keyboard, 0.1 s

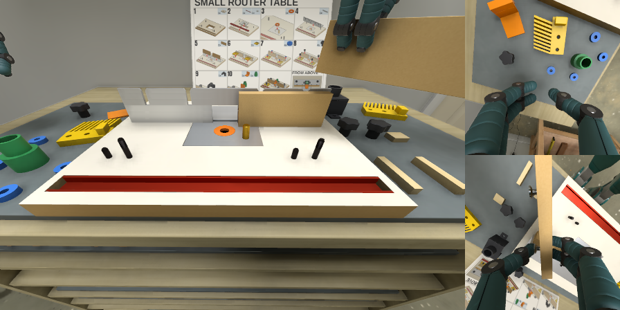R 165 1 250, 1 100 0, -77 1 -64, 19, tips 0 -18 145, 12 18 146, -12 18 147. L -391 41 273, 0 100 0, 26 0 -96, 18, tips 0 18 145, 12 -17 147, -12 -17 147. Base. Head 0 38. Camera 179, 0 62 79, 100 0 0

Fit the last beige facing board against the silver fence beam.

R> a22 r2 w2 q3 x15
